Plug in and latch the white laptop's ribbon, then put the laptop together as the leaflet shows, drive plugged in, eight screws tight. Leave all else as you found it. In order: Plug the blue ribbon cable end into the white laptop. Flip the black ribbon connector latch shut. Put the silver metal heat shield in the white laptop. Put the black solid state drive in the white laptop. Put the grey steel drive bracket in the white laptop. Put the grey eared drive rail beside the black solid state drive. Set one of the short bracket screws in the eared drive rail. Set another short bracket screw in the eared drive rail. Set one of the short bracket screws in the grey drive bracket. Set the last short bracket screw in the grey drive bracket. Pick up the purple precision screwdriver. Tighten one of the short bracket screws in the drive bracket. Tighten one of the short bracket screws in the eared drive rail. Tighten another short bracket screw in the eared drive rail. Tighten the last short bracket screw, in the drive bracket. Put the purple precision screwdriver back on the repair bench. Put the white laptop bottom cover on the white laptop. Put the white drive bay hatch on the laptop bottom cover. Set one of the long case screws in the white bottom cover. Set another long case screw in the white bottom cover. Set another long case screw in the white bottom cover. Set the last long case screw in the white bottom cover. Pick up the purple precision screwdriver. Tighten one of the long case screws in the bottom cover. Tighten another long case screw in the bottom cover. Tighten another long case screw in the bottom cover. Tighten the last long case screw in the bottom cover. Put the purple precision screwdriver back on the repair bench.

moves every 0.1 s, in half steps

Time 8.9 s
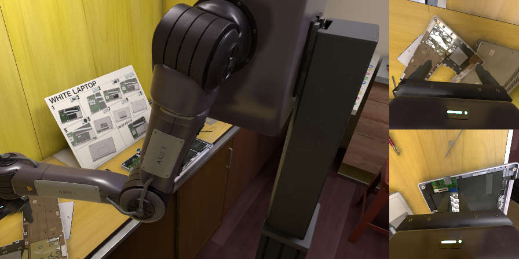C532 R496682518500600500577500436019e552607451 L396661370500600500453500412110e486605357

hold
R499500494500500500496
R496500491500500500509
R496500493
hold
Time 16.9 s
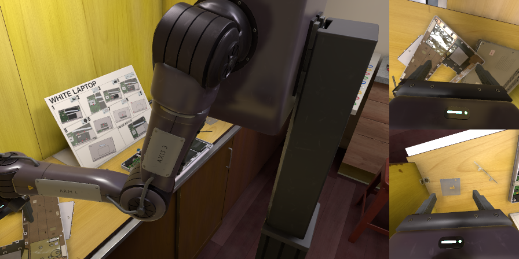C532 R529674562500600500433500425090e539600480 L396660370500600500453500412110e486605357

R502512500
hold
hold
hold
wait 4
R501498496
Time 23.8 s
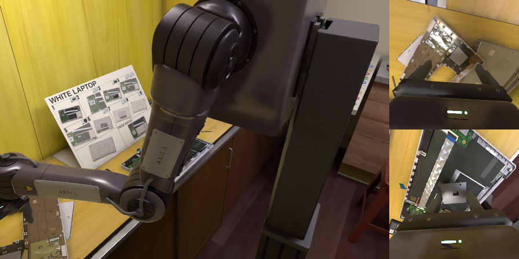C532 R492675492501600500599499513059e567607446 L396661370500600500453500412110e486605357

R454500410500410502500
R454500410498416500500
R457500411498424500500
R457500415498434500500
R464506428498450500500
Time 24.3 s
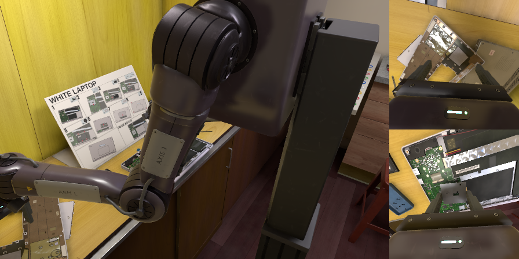C532 R479676467501600500565500576059e568607451 L396661370500600500453500412110e486605357

R472512445500464500500
R485518468500480502500
R496520489498492502500
R502512498
R502502500500500500500
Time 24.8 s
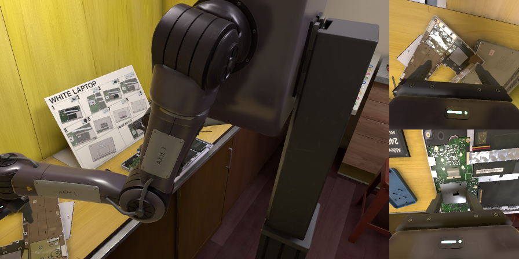C532 R476680461500600500554500584059e564607452 L396661370500600500453500412110e486605357

hold
hold
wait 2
R502500502
R505500503
hold
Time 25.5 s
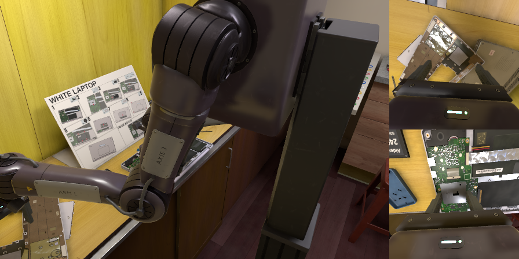C532 R476680462500600500554500584059e564607452 L396661370500600500453500412110e486605357

hold
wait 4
R502504500
R502510500
R502510500
R502508502
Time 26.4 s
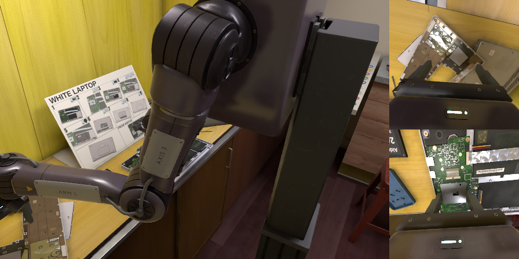C532 R476681462500600500554500584059e564607452 L396661370500600500453500412110e486605357

hold
R502500500
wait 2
R502500502500500500510
R502500502500500500507
hold
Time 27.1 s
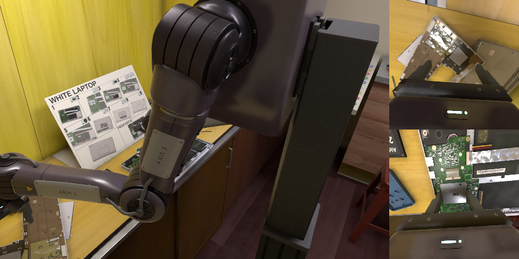C532 R476682462500600500554500584059e564607452 L396661370500600500453500412110e486605357

hold
R502498500
R502492500
R502488500
hold
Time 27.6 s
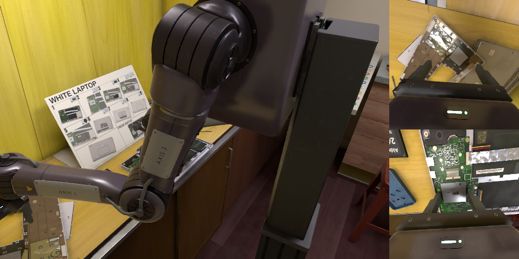C532 R476681462500600500554500584066e564607452 L396661370500600500453500412110e486605357

hold
R502498502500500500496
hold
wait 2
R502500500500500500496
hold
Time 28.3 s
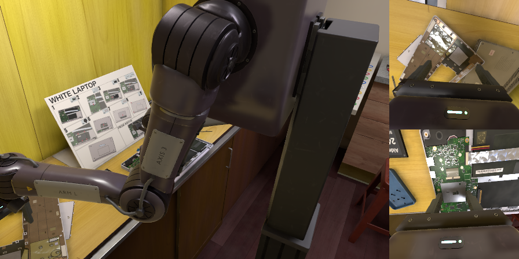C532 R476681462500600500554500584058e564607452 L396661370500600500453500412110e486605357

R502498500500500500496
hold
R502500500500500500496
hold
R502498502500500502496
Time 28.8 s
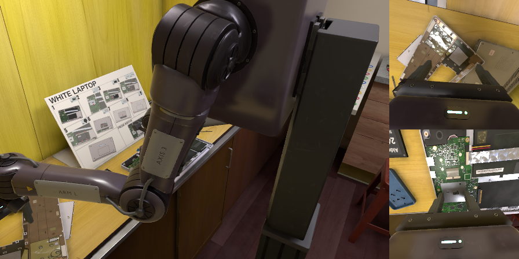C532 R476681462501600500554499584050e564607452 L396661370500600500453500412110e486605357

R502498502
R504500501500500500496
R502500500
R500498500498500500496
hold
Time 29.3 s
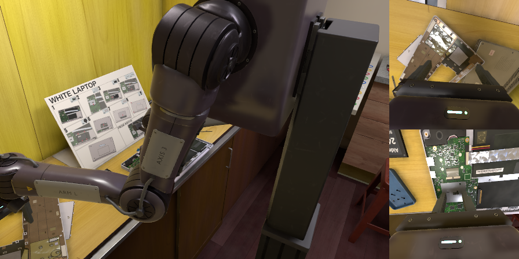C532 R476681462500600500554500584038e564607452 L396661370500600500453500412110e486605357

R504498499500500500496
hold
R502500502500500500496
hold
R500500500
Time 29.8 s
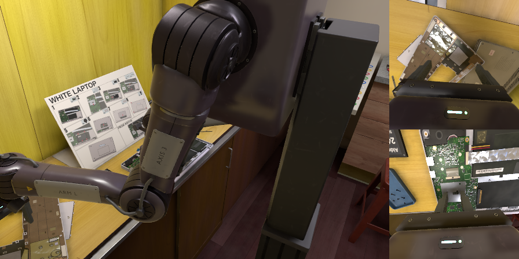C532 R476681462500600500554500584030e564607452 L396661370500600500453500412110e486605357

R496506499
R493512497
R496514499
R498518498
R500524498
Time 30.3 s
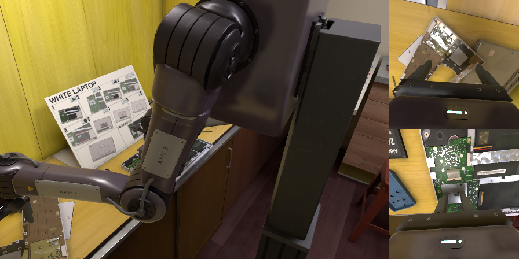C532 R475682462501600500555500584030e563607452 L396660370500600500452500412110e486605357

R498526498
R498522498
R498514498
R498508498
R498504498
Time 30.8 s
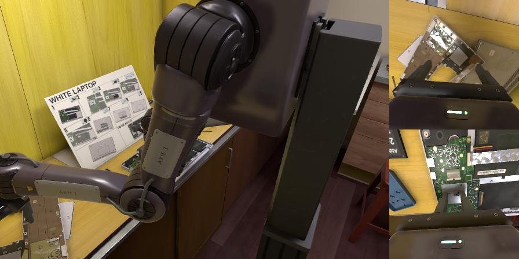C532 R475682462501600500554500584030e562607452 L396661370500600500453500412110e485605357

hold
hold
R498504498
hold
R500502498
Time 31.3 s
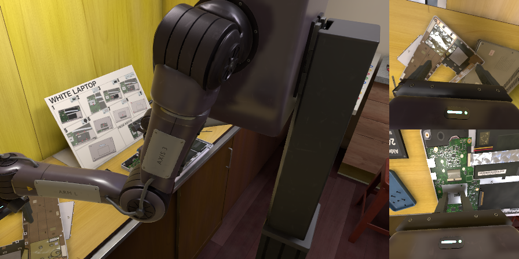C532 R475682461501600500554500584030e563607452 L396661370500600500453500412110e485605357

R500492498
R502478500
R504468501
R508466500
R511472502
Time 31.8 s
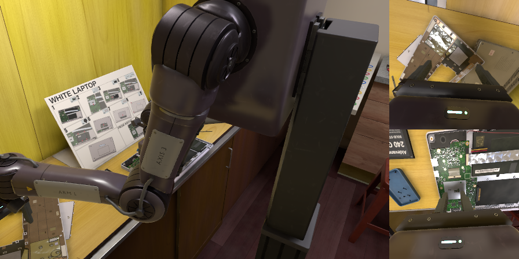C532 R475675461500600500554500584030e564607452 L396661370500600500453500412110e486605357

R509480502
hold
R502498502
hold
hold
B500500501
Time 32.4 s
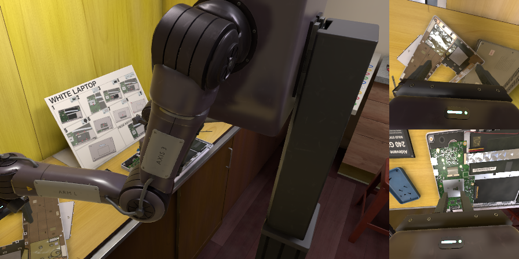C532 R476674462500600500554500584030e565607452 L396661370500600500453500412110e486605357

B502499511
B505498528
B507498543
B507498546
B506498537
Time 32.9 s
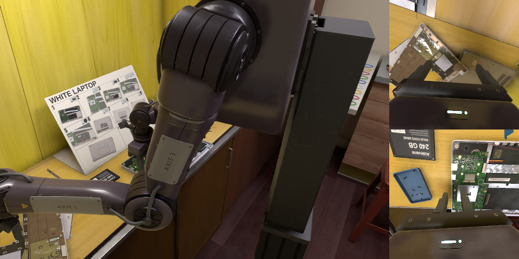C532 R466674454500600500543500590030e557607456 L398661353500600500464500407110e488605352

B504499520
hold
hold
hold
hold
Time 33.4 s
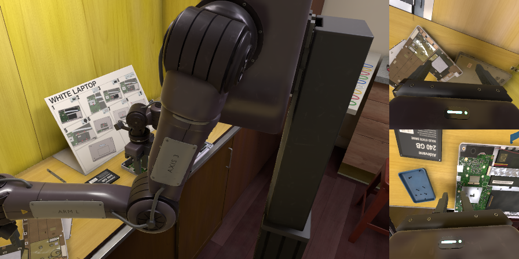C532 R465674453500600500542500591030e555607457 L399661351500600500466500406110e489605351

hold
R490490500500494500540
R476480501500482500540
R453480502500454500540
R437484503500428500540
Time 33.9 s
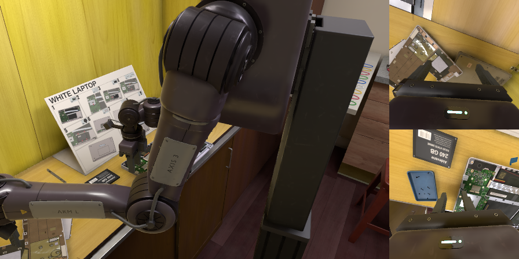C532 R457671453501600500518500598044e549607457 L398661351500600500466500406110e489605351

R431486502498412500540
R433488502498408500533
R435490502500406502500
R437492503500410502500
R441500502498424500500
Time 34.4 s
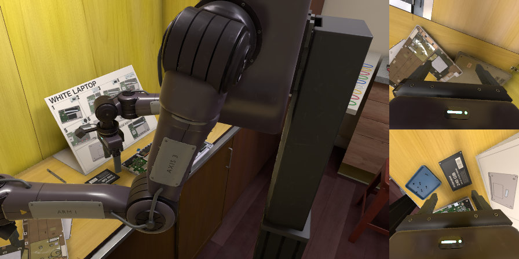C532 R440668454500600500443500582084e529605458 L398661351500600500466500406110e489605351

R449508501498440500500
R469514500500462502500
R490516500500482502500
R502512502
R505504503500498500500
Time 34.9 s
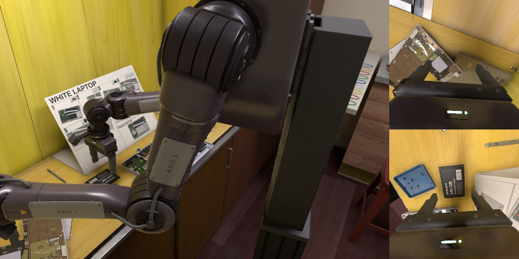C532 R432672454500600500420500560084e520602461 L398661351500600500466500406110e489605351

hold
hold
hold
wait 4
R504498501
hold
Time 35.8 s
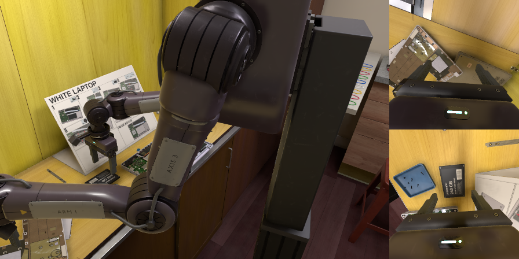C532 R432672454501600500420500559084e520602461 L398661351500600500466500406110e489605351

hold
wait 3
R502516500
R502536500
R502544500500500502500
R502544500
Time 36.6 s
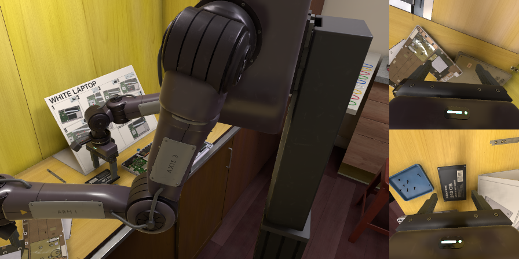C532 R432679454500600500420500560084e518601463 L398661351500600500466500406110e489605351

R504536499
R504522501
R502508502
hold
hold
R502498500500500500460
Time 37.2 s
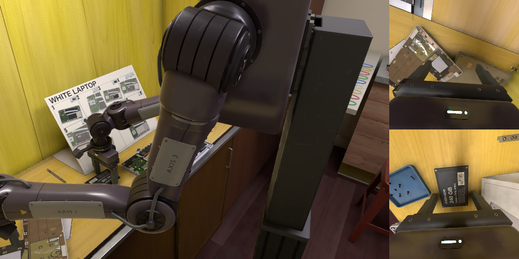C532 R432684454500600500420500560084e517600464 L398661351500600500466500406110e489605351

R502498500500500500460
R502498502500500500460
hold
R502498502498500500460
R502498500498500500490
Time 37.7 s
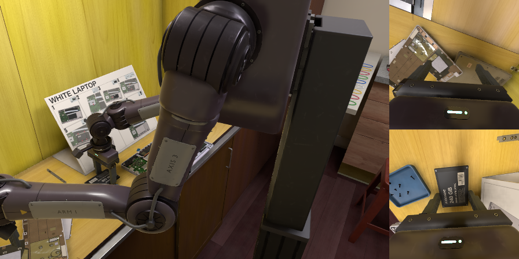C532 R432684454500600500420500560069e517600464 L398661351500600500466500406110e489605351

R504498499500500500490
R504500499500500500490
R502500502
hold
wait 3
R502480502
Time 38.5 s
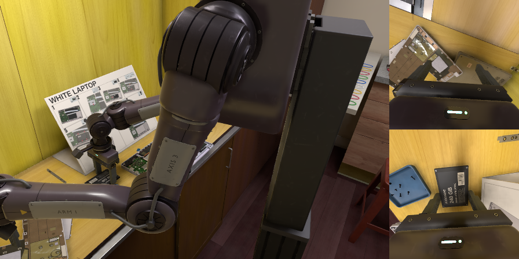C532 R432684454500600500420500560069e517600464 L398661351500600500466500406110e489605351

R507462503
R530452514
R559452528500498500500
R581468544
R592488550500498500500
